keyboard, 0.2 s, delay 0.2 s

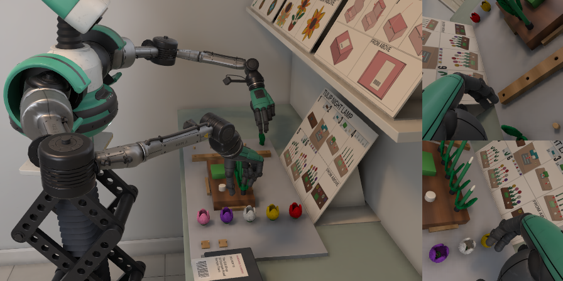R 60 567 998, 0 100 0, 65 0 76, 47, tips 15 16 125, 24 77 125, 6 78 126, -10 40 66, -21 39 59. L 167 625 1534, 13 99 1, -16 1 99, 55, tips 15 -12 125, 24 -82 126, 6 -82 126, -10 -40 66, -21 -39 59. Base. Camera 723, -1 40 91, 100 2 0

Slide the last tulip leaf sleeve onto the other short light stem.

-
